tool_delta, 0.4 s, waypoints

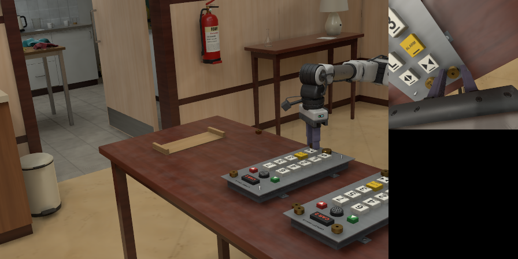R 338 534 1438, 0 100 0, -20 0 98, 32. Base. Camera 585, -2 30 95, 100 8 0

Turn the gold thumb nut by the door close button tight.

R500500500500500500486 B500500500
